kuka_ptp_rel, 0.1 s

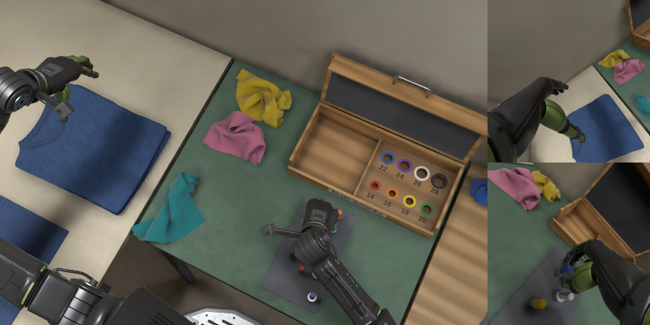R joints 47 33 -57 117 29 -88 53, 471 -92 904, 1 0 -100, 98 18 1, 31, tips 15 24 125, 24 70 125, 6 71 125, -10 40 66, -21 39 59. L joints 3 109 24 97 104 -77 15, 421 450 1225, 0 0 -100, -100 -1 0, 96, tips 15 12 123, 21 -106 124, 4 -106 125, -13 -107 122, -28 -104 102. Torso joints 431. Base. Camera 84 -174 2371, 29 19 -94, 45 -89 -4

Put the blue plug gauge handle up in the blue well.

R: GRIP(23.4)
R: SET_thumb({thumb_x 0.1, thumb_y 1.7, thumb_z 0.0})
R: SET_index({index_x 0.0, index_y -2.0, index_z 0.0})
R: SET_middle({middle_x 0.0, middle_y -1.6, middle_z 0.0})
